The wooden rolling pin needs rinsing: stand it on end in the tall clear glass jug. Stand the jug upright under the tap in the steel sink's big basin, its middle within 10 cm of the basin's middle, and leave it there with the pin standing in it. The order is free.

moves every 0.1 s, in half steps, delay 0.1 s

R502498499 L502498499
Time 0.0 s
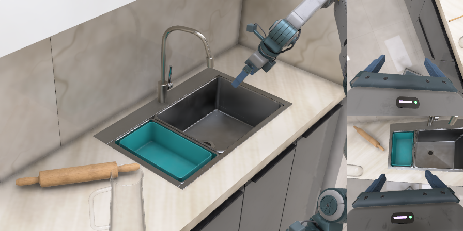C535 R567741653455587520555509583110e650679709 L571750455460590482459500591110e653646424

R502492499 L502492499
R503478501e500480500 L504478498e498480501
R504460500e501466502 L504460498e500462500
R504442500e502446499 L504442498e503446501
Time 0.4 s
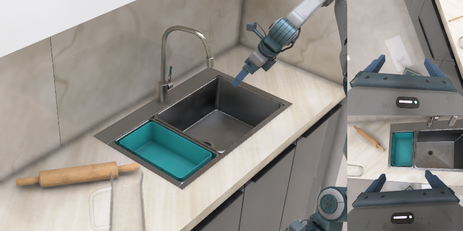C535 R567740653455587520555509583110e650678709 L571749455460590482459500591110e653645425

R504434498e504430494 L504434500e504440505
R504432498e504426494 L503432501e504438505
R502440499e498442501 L502442499e496442502
R503458501e492464506 L502460499e490454496
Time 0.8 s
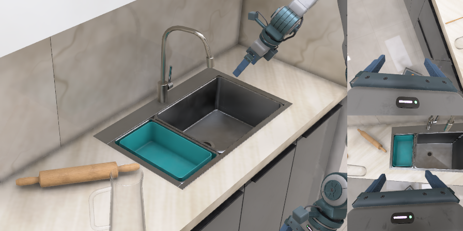C535 R567730653455587519555509583110e651669708 L571739455460590482459500591110e654636425

hold
R502492499
hold
hold
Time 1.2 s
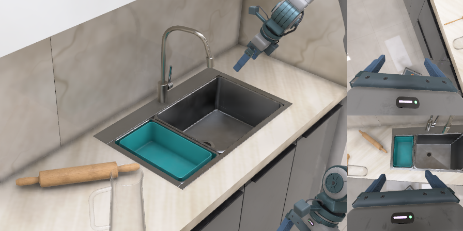C535 R567726653455587520555509583110e650664709 L571735455460590482459500591110e652631424

hold
R500498500
R480512504494492502500
R455530506490484502500
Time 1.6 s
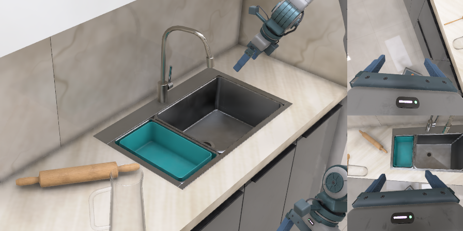C535 R567726653455587520555509583110e650664709 L571735455460590482459500591110e653630425

R436546507486478503500
R428554508485476506500e453692534
R424560505486476508500e462682522
R418566499487474512500e459704510
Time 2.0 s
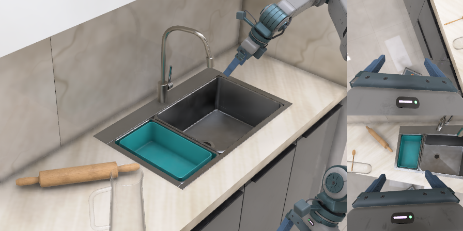C535 R557733653452587508544517588110e645685715 L571735455460590482459500591110e653630425

R410574496489472515500e456724488 Le498500501
R404580492491472519500
R400586489495472519500
R397586486497474519500
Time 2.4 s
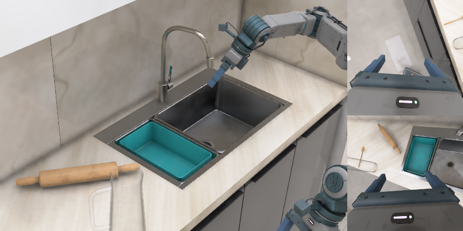C535 R542745653445583494529525592110e638719715 L571735455460590482459500591110e652630424

R393590481501474517500
R390592478502476516500
R389592476504478516500
R390590474508478514500
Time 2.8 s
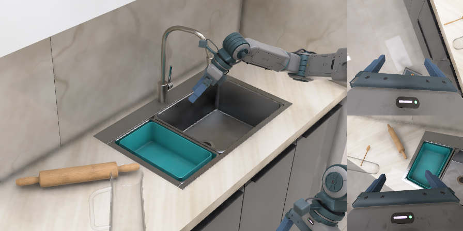C535 R525760651439578485513528595110e629756700 L571735455460590482459500591110e653630425

R392590473510480513500
R391588471512480513500
R389588472513482512500
R387588473515482511500
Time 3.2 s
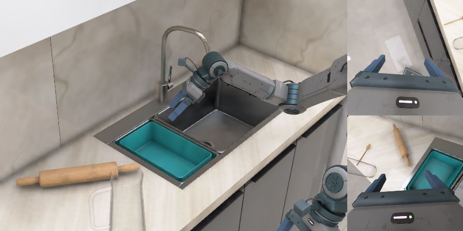C535 R507774647436575482500524597110e620776680 L571735455460590482459500591110e653630424

R387588473515482511500
R389588472517482510500
R391586471517484510500
R398582473519484509500
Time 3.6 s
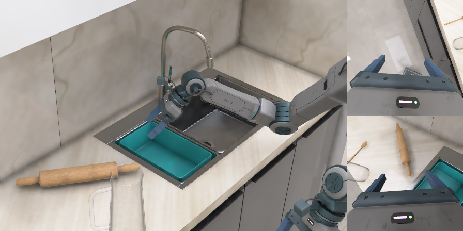C535 R489789643434573481489516598110e609785661 L571735455460590482459500591110e653630425

R405576474518486508500
R416566478516488507500
R426558483515490505500
R438546486513492505500
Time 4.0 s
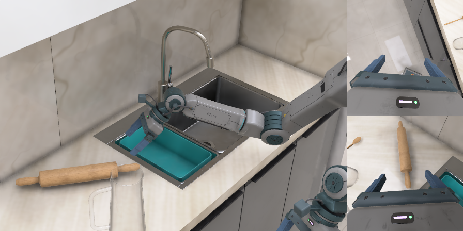C535 R474801638433572482481506598110e600785647 L571735455460590482459500591110e653630424

R448538489510494504500
R463524494508496503500
hold
R494502500
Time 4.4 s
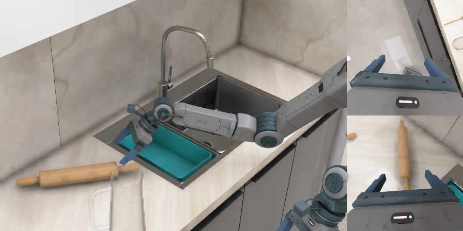C535 R466808636433572484477501597110e593783641 L571735455460590482459500591110e653630424

R501498502501500502500
hold
hold
hold
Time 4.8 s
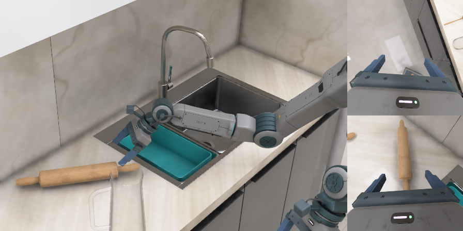C535 R465808636432572484477500597110e592783640 L571735455460590482459500591110e653631424

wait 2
R503496503
hold
R503494503
hold
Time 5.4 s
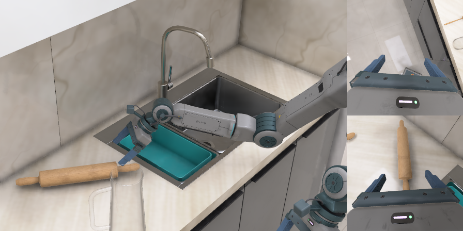C535 R465808636432572484477500597110e592783640 L571735455460590482459500591110e653630424

hold
hold
R492516497500500500491
R482534494500500500483
R472552490
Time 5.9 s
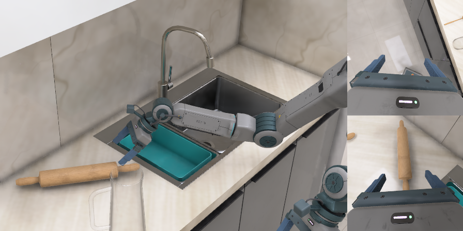C535 R465808636432572484477500597110e592783640 L571735455460590482459500591110e653630424

R466560490500500500474
R463562489
R464560491
R468554491
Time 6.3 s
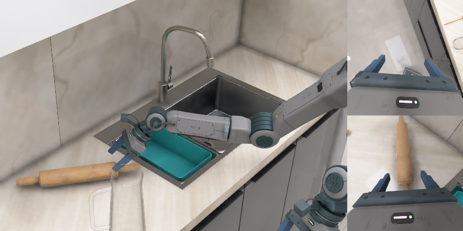C535 R460817635432572484477500597084e588780636 L571735455460590482459500591110e653630424

R473548492
R478538494
R481532497
R488518498
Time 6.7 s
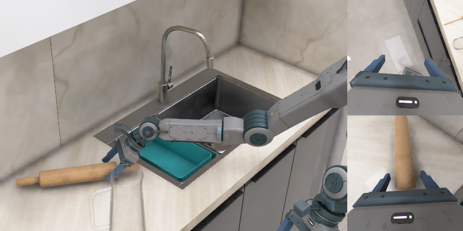C535 R455826633432572484477500597084e582775633 L571735455460590482459500591110e653631424

R495508498
hold
hold
hold
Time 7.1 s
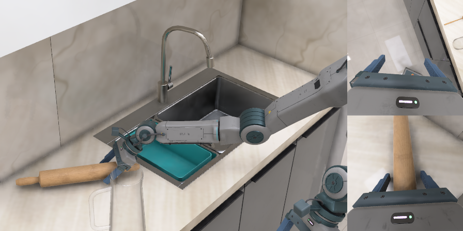C535 R453829633432572484477500597084e579773632 L571735455460590482459500591110e653631424

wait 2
R503498501500500500460
R503498501500500500460
R503498501500500500460
R503496501
R503496501500500500460
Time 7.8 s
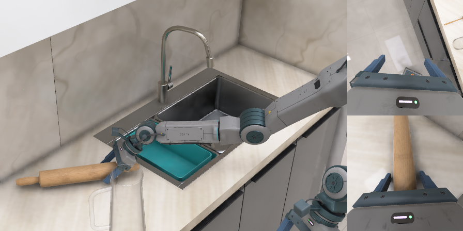C535 R453829633432572484477500597067e579773632 L571735455460590482459500591110e653631424

R503496501500500500490
R503486501500500500490
R503466501500500500490
R502436499499500503500
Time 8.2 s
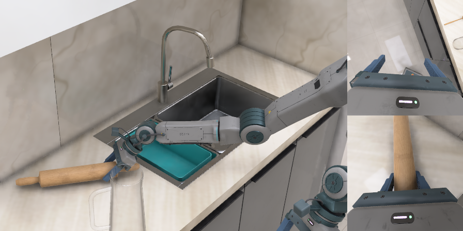C535 R453829633433572484477500597055e579773632 L571735455460590482459500591110e653631424

R501404497496500506500
R498388490488502513500
R494380479478504524500
R490386470469506534500
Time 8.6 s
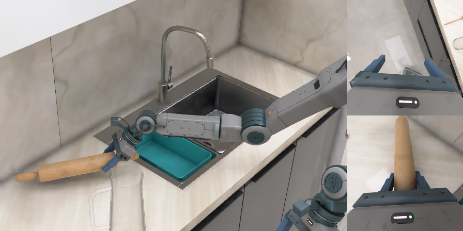C535 R452816632431571482477502597055e581774633 L571735455460590482459500591110e653631424

R488400466464506539500
R487414464462508539500
R487422464460508540500
R489430463459510538500
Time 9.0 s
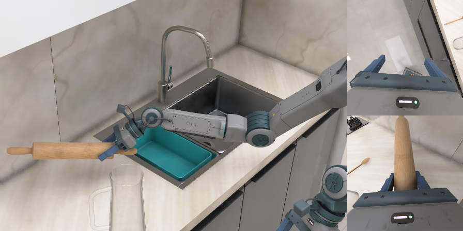C535 R450801627419552474479516596055e585778635 L571735455460590482459500591110e653631424

R491430463459510538500
R493432462461512537500
R494430464461512537500
R496432463461514536500
